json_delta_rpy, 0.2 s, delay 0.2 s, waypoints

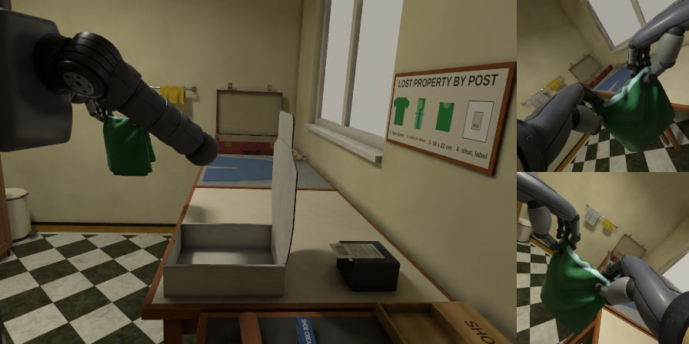R 520 -14 312, 38 27 -88, 81 36 46, 2, tips 21 44 121, 20 63 126, 4 60 125, -12 55 121, -27 57 109. L 513 111 312, 41 -20 -89, -86 24 -45, 3, tips 14 -44 121, 21 -62 125, 4 -62 126, -12 -55 122, -28 -58 110. Base. Camera -545 -762 442, 94 25 -23, 27 -96 5

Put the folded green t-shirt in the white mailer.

{"right": {"position": {"x": -0.6, "y": -1.7, "z": 0.4}, "rotation": {"roll": 0.1, "pitch": 0.0, "yaw": 0.0}, "grip": 0.00, "thumb": {"thumb_x": -1.3, "thumb_y": 21.2, "thumb_z": -10.9}, "index": {"index_x": 0.0, "index_y": -20.3, "index_z": -7.5}, "middle": {"middle_x": -0.1, "middle_y": -6.6, "middle_z": -2.8}, "ring": {"ring_x": 0.0, "ring_y": -0.2, "ring_z": 0.0}, "little": {"little_x": 0.1, "little_y": 0.9, "little_z": 0.0}}, "left": {"position": {"x": -0.6, "y": -1.4, "z": 0.6}, "rotation": {"roll": -0.1, "pitch": -0.5, "yaw": 0.1}, "grip": 0.00, "thumb": {"thumb_x": 4.1, "thumb_y": -20.1, "thumb_z": -10.2}, "index": {"index_x": -0.8, "index_y": 17.2, "index_z": -6.3}, "middle": {"middle_x": 0.5, "middle_y": 9.8, "middle_z": -4.7}, "ring": {"ring_x": 0.0, "ring_y": -0.9, "ring_z": 0.0}, "little": {"little_x": 0.1, "little_y": 0.0, "little_z": 0.0}}, "base": {"forward": 0.1, "left": 0.0, "turn_left": -8.2}}
